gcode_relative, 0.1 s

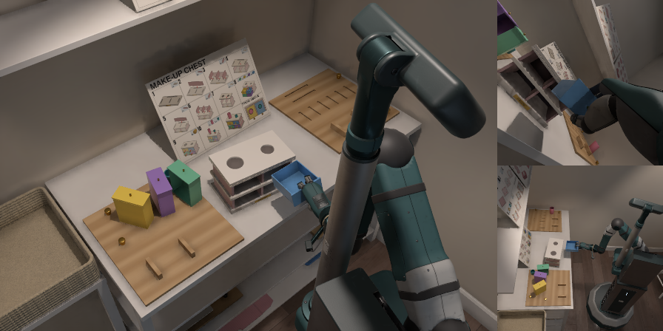R 125 546 914, 22 68 -70, -8 73 68, 2, tips 17 40 122, 23 59 121, 3 56 115. Base. Camera -408 -196 1980, 29 62 -73, 91 -42 0

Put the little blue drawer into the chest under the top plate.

G91 G1 X-1.0 Y-1.1 Z-10.7 A2.4 B2.7 C0.0 S0.0
